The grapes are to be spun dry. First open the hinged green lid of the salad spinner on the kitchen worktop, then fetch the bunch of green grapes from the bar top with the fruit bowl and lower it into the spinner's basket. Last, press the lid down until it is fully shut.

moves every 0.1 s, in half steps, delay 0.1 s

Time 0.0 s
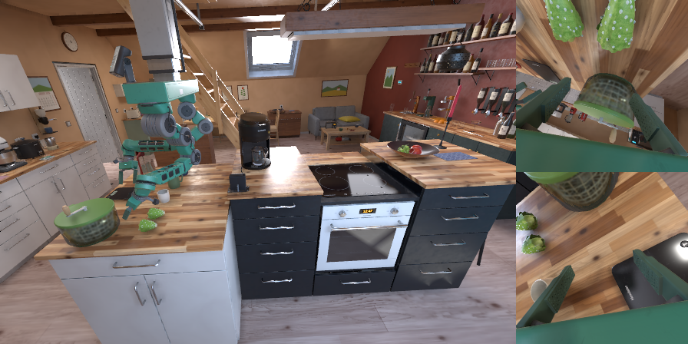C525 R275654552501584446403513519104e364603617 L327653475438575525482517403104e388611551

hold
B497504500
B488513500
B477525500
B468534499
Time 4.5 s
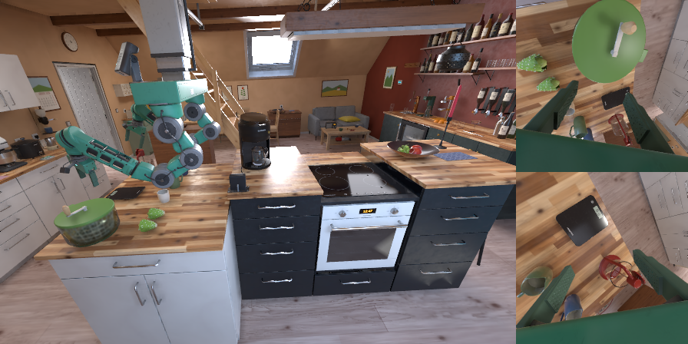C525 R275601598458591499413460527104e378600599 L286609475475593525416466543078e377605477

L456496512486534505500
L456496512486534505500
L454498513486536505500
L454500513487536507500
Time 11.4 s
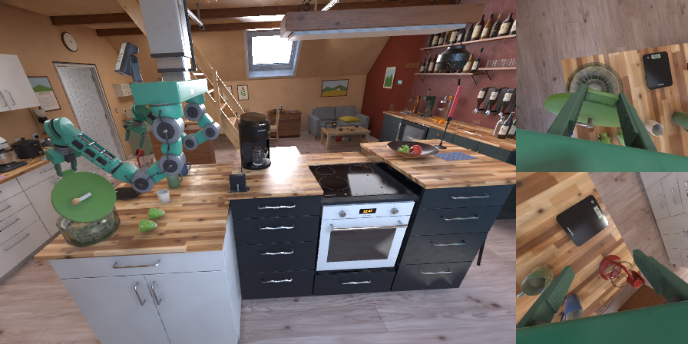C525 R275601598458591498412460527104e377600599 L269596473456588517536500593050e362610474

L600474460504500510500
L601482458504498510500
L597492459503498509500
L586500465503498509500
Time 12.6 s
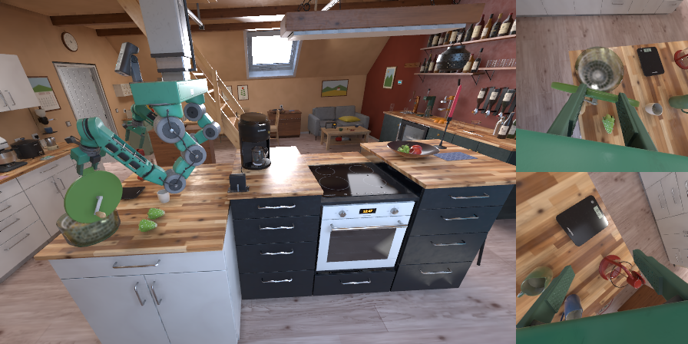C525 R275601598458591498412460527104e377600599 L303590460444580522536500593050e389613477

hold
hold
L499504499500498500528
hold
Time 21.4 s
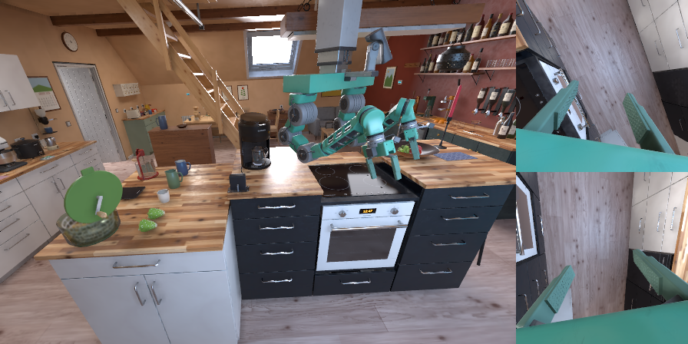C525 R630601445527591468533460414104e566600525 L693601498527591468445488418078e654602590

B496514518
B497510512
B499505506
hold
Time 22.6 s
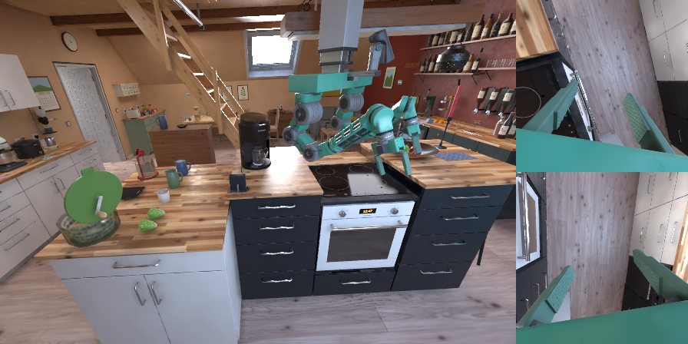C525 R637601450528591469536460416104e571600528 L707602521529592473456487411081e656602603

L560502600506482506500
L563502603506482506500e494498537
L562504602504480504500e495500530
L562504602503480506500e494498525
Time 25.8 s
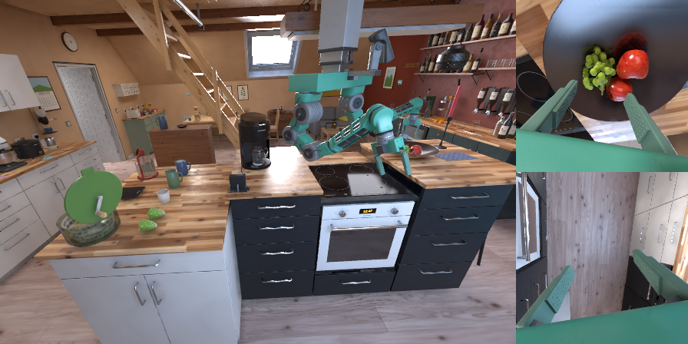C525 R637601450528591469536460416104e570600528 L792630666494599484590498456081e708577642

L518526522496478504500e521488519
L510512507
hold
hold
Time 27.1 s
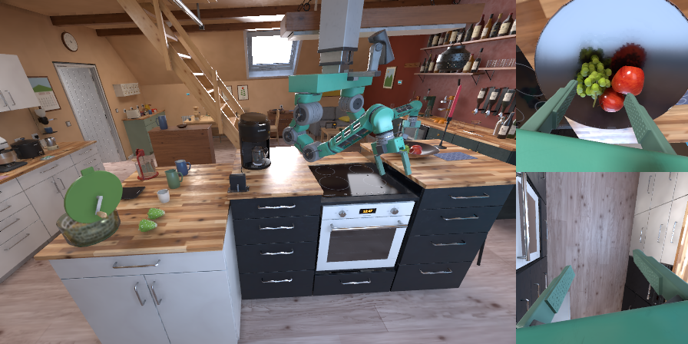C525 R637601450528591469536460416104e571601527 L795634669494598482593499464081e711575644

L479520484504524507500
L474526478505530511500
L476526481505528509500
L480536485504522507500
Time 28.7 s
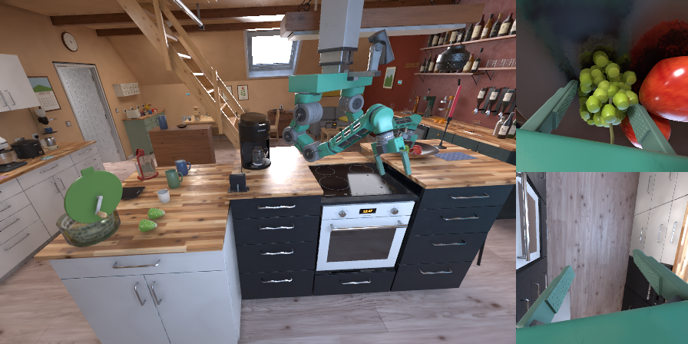C525 R637601450528591469536460416104e571601527 L786658662483598489582508443081e708588638

hold
L500500500500500500479
hold
L500500500
hold
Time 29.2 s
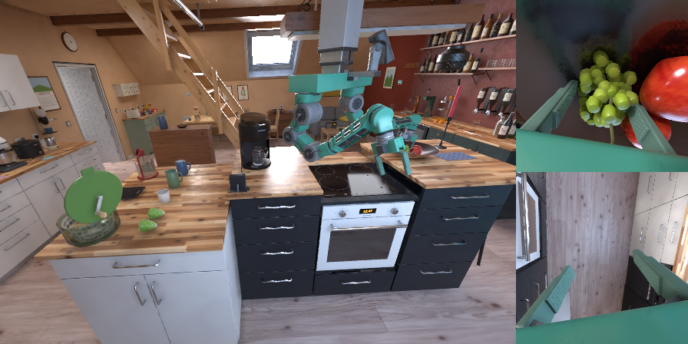C525 R637601450528591469536460416104e571601527 L786658662483598489582508443077e708588638

hold
hold
hold
hold
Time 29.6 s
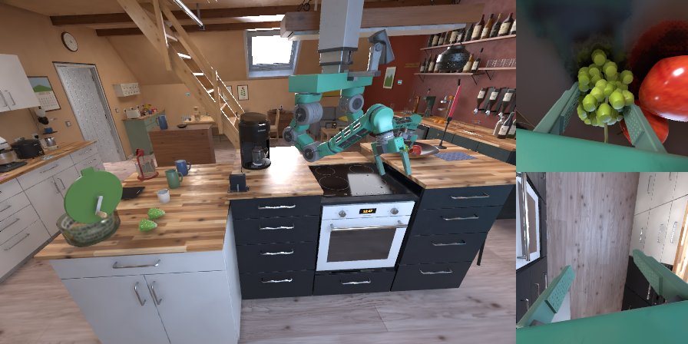C525 R637601450528591469536460416104e571601527 L786658662483598489582508443064e708588638

L500496500e500504500
L503478503e501496501
L507454504e506484503
L511428506
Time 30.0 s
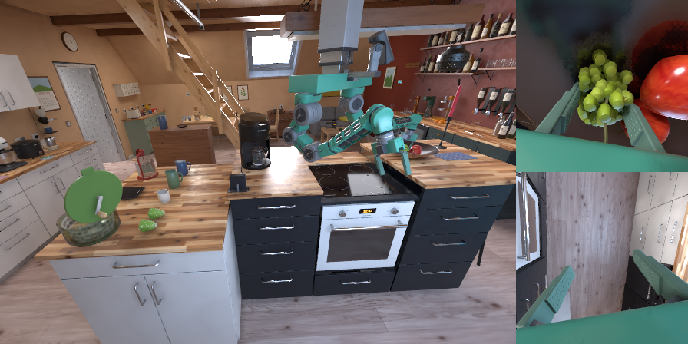C525 R637600450528591469536460416104e571601527 L786654662482598489582508443064e708588639

L510418504
L504416501500504500500
L501418499500508497500
L497430489500518494500
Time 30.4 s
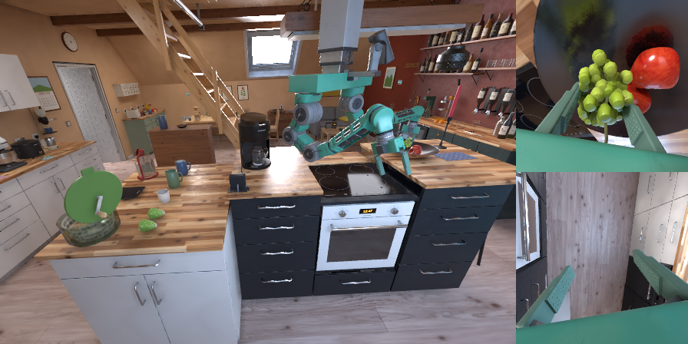C525 R637601450528591469536460416104e571601527 L787636663484598490580507440064e708580639

L493444481499526490500
L491456476499532490500
L491460473497534489500
L489462469497536489500
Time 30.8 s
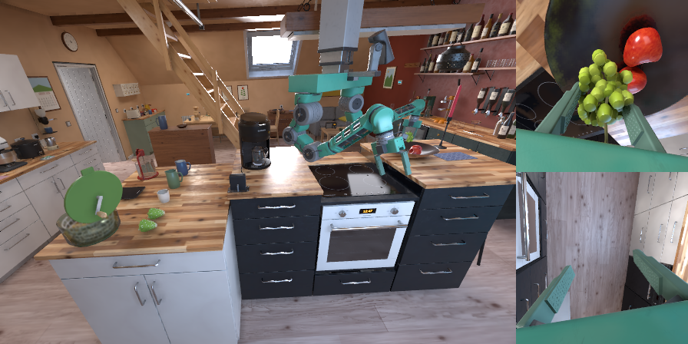C525 R637601450528591469536460416104e571601527 L786628658489599492567501426064e704580635

L487464466499536487500
Re500502500 L484464463499536487500e465500478
L484466460500536489500e466496480
L484468457499536490500e468500481
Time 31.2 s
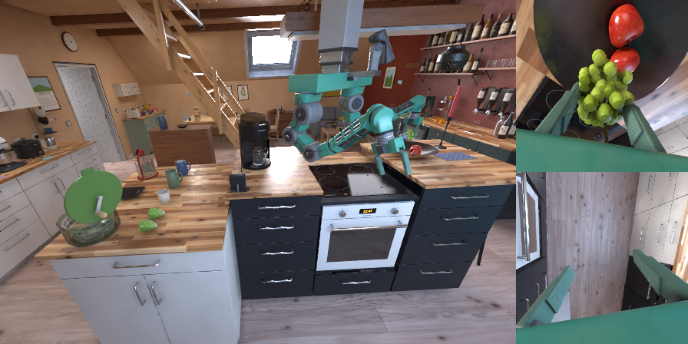C525 R637600450528591469536460416104e571601527 L782621651496600493546496411064e697581631

L483470453497536489500e468508481
L478468451499536487500e465510481
L478470449499534487500
L478472446500534489500
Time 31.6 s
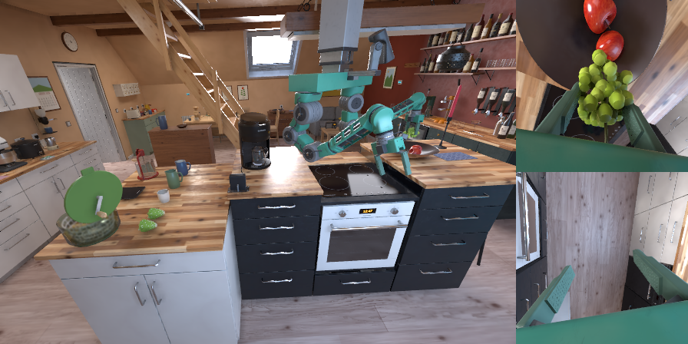C525 R637601450528591469536460416104e571601527 L778615641503600493522492403064e689584627

L477474442500536489500
L474474439499536487500e465518478
Re496494504 L472476436497536489500e468526481
Re496490504 L470478432497534489500e469526482
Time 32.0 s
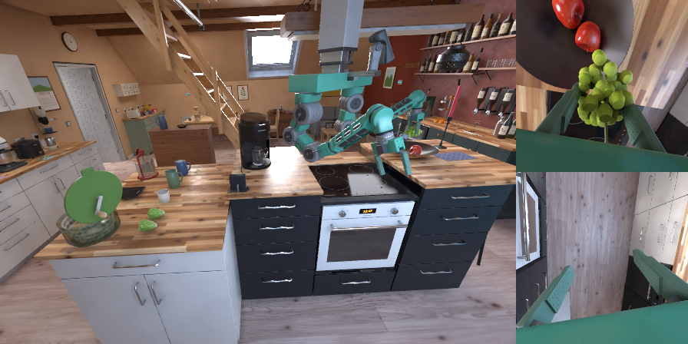C525 R637601450528591469536460416104e571601527 L772610627511599491493491401064e682588623

L470476429499536487500
L467480426500536489500
L466480424500536489500
L465482420499534487500
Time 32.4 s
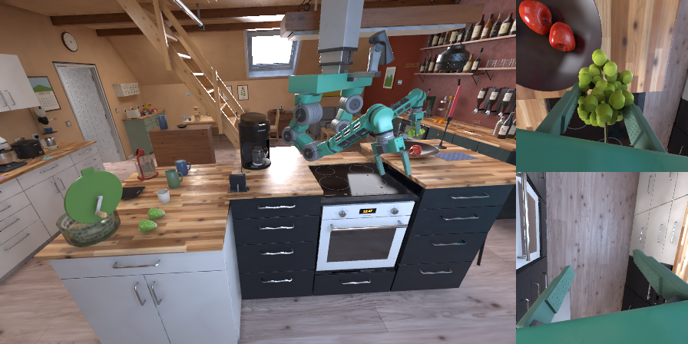C525 R637601450528591469536460416104e570600528 L766606612517598488468493406064e675591619

L465486417499534487500
L462486414499536487500
L461486410499536487500
L458486407499536487500
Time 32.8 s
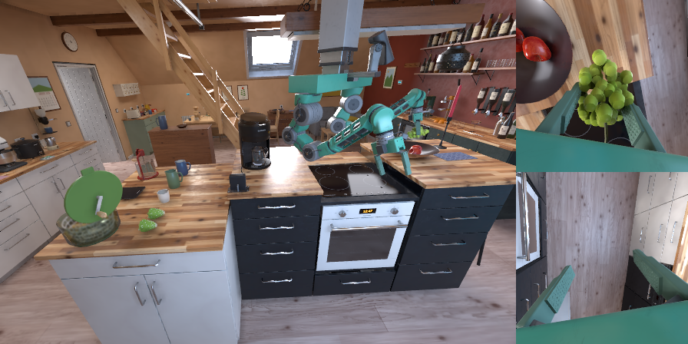C525 R637601450528591469536460416104e570600528 L758603594522596482445497416064e667595616

L458490404499536487500
L455490402499536487500
L455492402499534487500
L454492397499534487500
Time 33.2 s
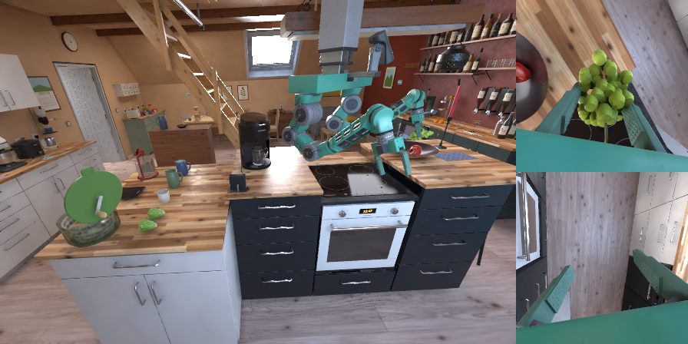C525 R637601450528591469536460416104e570600528 L750601577526594477429503430064e662599614

L453494396499534487500
L453494396497532486500
L455494402496530487500
L470496437499520493500
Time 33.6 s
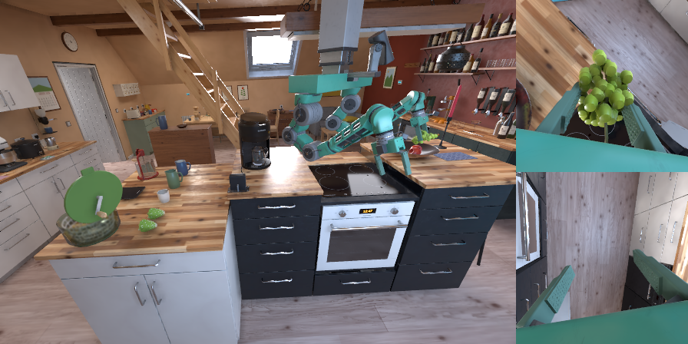C525 R637601450528591469536460416104e570600528 L741601556529591470415510448064e660603612

L488496476
L499498499500502500500
hold
hold
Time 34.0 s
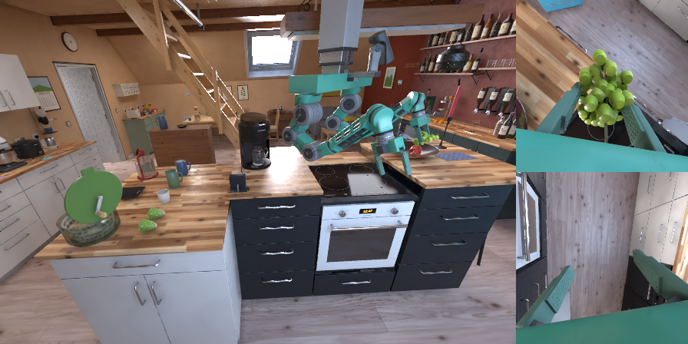C525 R637601450528591469536460416104e570600528 L739601553528591469413510451064e659604611

B500499499
B500496495
B500491490
B500486484
B500481479
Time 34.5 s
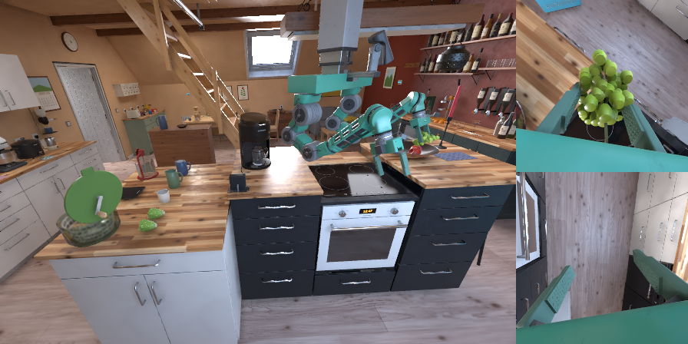C525 R631601447528591468534460415104e567600527 L736601548528591468412510453064e658604608

B500476474
B500472468
B500468463
B500463458
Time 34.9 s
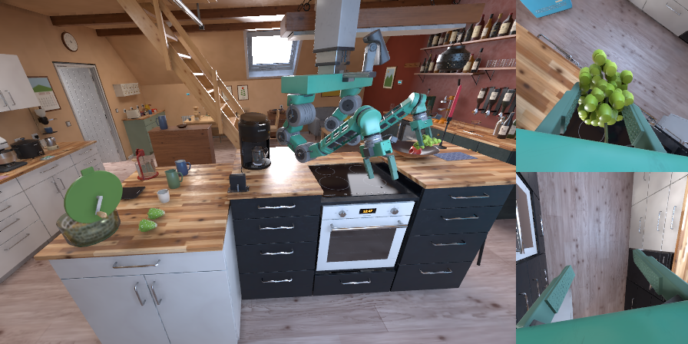C525 R611601438525591466526460412104e554600523 L725601529525591466408510461064e652603595

B499458454
B499455449
B498451444
B498448440
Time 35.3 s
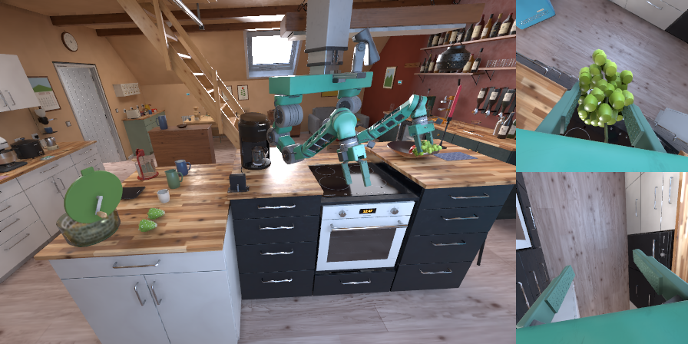C525 R581601428520591463515460410104e532600519 L705601504520591463404510473064e639603576

B498444437
B498441434
B497437429
B497436427
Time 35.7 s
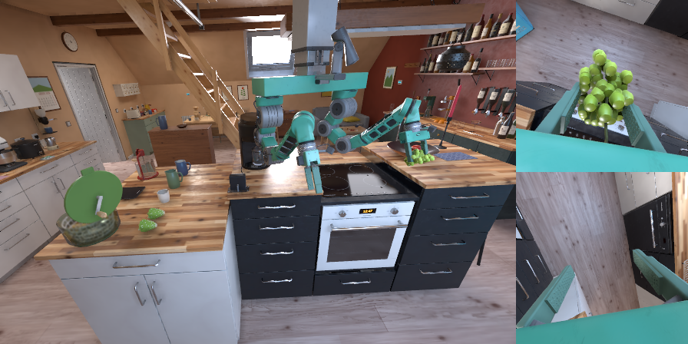C525 R528600420512591459495460409104e502600519 L665601467512591460401510494064e619603555

L501498501 B497432423
B497430421
B496427418
B495426416
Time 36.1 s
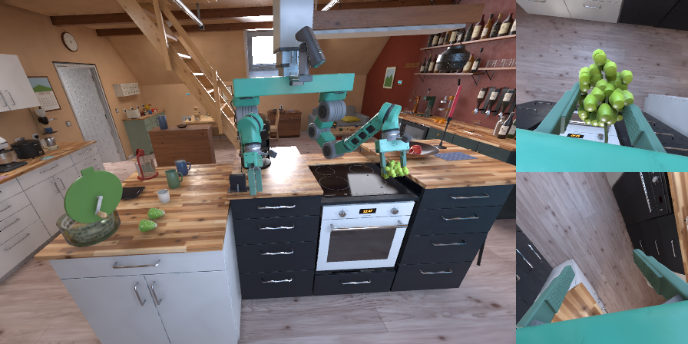C525 R470601424502591458474460412104e468600527 L615601439502591458402510517064e590603534

B495425415
B496423413
B496424414
B495424413
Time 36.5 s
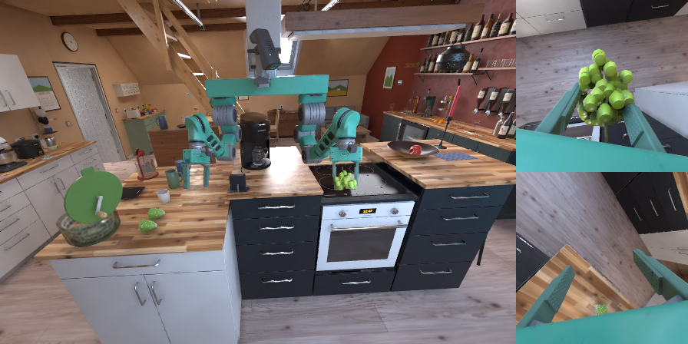C525 R410600444492591458453460421104e433600544 L553601422492591459409510541064e553603521

B495423412
B496423413
B496422413
B495423412
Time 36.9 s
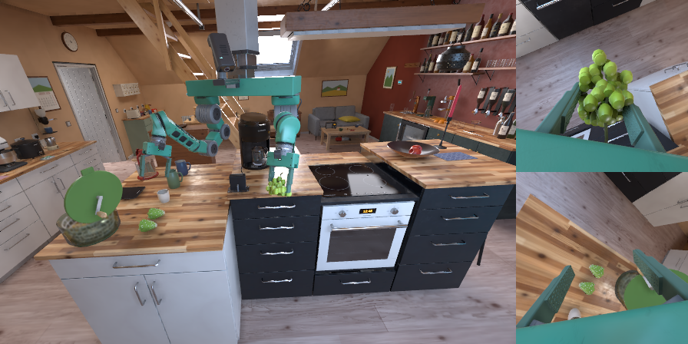C525 R356601479481591462435460436104e404600569 L489600421482591462423510563064e514603516

B495424414
B496426416
B496427417
B496429419
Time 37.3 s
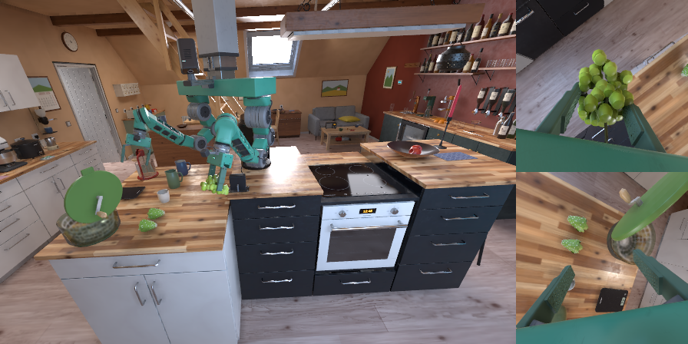C525 R318601519473591467422460452104e383600600 L435601433474591467438510578064e476603522

B496431421
B497434425
B498436428
B498439431
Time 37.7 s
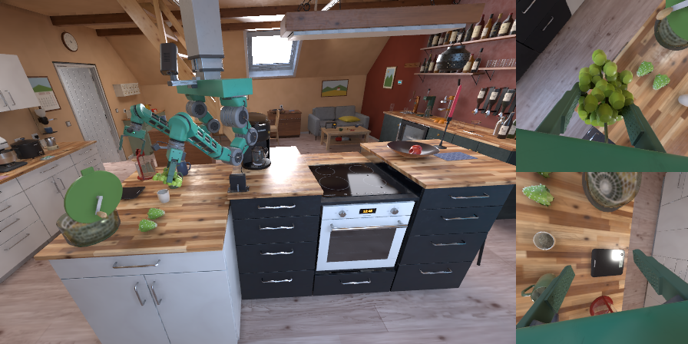C525 R289601568467591474413460471104e371600632 L384601458467591474458510590064e444603535

B498442435
B498445438
B498450443
B498454447
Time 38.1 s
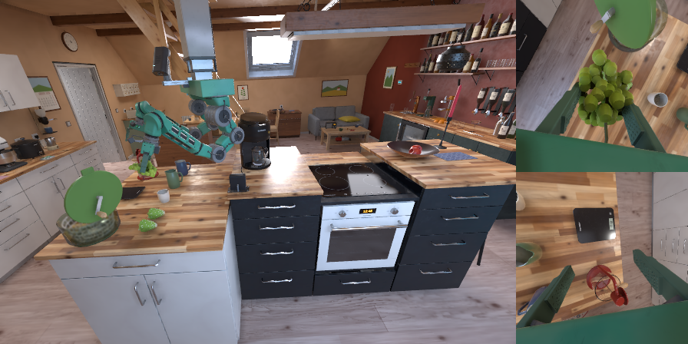C525 R273600613462591481409460488104e366600660 L346601487463591481476510596064e421603551

B499457451
B500461456
B500465461
B500470466
